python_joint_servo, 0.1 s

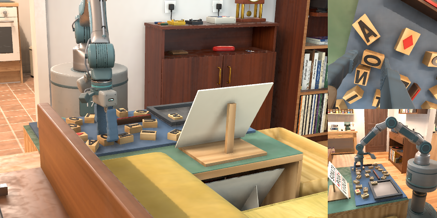R joints 7 51 84 0 45 -112, 664 -79 32, 1 0 -100, -97 -25 -1, 58. Torso joints 65. Base. Camera 2029 -358 515, -91 32 -28, 33 94 2
arm.servo_j([0.126, 0.885, 1.459, 0.007, 0.789, -1.956])
arm.gripper.move(0.058)
torso.move(0.065)
base.move(0.000, 0.000, 0.000)

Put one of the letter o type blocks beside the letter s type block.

arm.servo_j([0.127, 0.886, 1.458, 0.007, 0.790, -1.948])
arm.gripper.move(0.041)
